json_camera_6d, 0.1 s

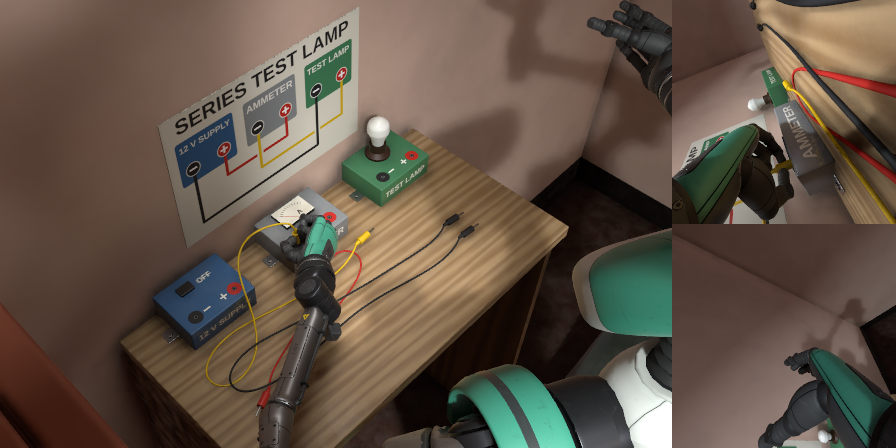R 384 -288 1104, -75 -57 34, 60 -35 72, 96, tips 15 -12 123, 21 106 124, 4 106 125, -13 107 122, -28 104 102. L -78 17 1427, -66 -29 69, -71 56 -43, 0, tips 16 -35 105, 19 -56 108, 6 -45 63, -10 -43 55, -22 -42 50. Base. Camera 1153, -1 -65 -76
{"right": {"position": [0.384, -0.288, 1.104], "rotation": [0.292, -0.741, -0.605, 0.599, -0.351, 0.719], "gripper": 0.096, "thumb": [0.015, -0.012, 0.123], "index": [0.021, 0.106, 0.124], "middle": [0.004, 0.106, 0.125], "ring": [-0.013, 0.107, 0.122], "little": [-0.028, 0.104, 0.102]}, "left": {"position": [-0.078, 0.017, 1.427], "rotation": [0.261, 0.775, 0.575, -0.706, 0.560, -0.434], "gripper": 0.000, "thumb": [0.016, -0.035, 0.105], "index": [0.019, -0.056, 0.108], "middle": [0.006, -0.045, 0.063], "ring": [-0.010, -0.043, 0.055], "little": [-0.022, -0.042, 0.050]}, "base": [0.000, 0.000, 0.000]}

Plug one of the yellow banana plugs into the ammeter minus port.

{"right": {"position": [0.383, -0.289, 1.105], "rotation": [0.291, -0.741, -0.604, 0.599, -0.351, 0.720], "gripper": 0.096, "thumb": [0.015, -0.012, 0.123], "index": [0.021, 0.106, 0.124], "middle": [0.004, 0.106, 0.125], "ring": [-0.013, 0.107, 0.122], "little": [-0.028, 0.104, 0.102]}, "left": {"position": [-0.080, 0.019, 1.429], "rotation": [0.261, 0.779, 0.570, -0.704, 0.558, -0.440], "gripper": 0.000, "thumb": [0.019, -0.052, 0.095], "index": [0.023, -0.040, 0.097], "middle": [0.006, -0.045, 0.063], "ring": [-0.010, -0.043, 0.055], "little": [-0.021, -0.042, 0.051]}, "base": [0.000, 0.000, 0.000]}
